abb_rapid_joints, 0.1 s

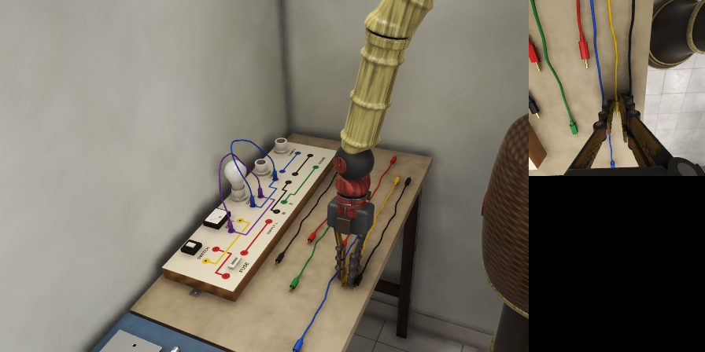R joints -17 23 69 75 45 14 -116, 452 183 23, 0 17 -98, -100 1 1, 12. Torso joints 405. Base. Camera 145 1004 878, 43 -71 -55, -88 -46 -9
MoveAbsJ [-17.5,23.0,69.2,75.2,45.4,13.6,-116.5], vmax, fine, tool0;
g_MoveTo 11.9;
Set_torso [404.7];
Set_base [0.0,0.0,0.0];

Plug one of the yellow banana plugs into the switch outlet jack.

MoveAbsJ [-17.5,23.0,69.7,74.6,45.8,13.3,-117.0], vmax, fine, tool0;
g_MoveTo 0.0;
Set_base [0.2,0.0,0.0];
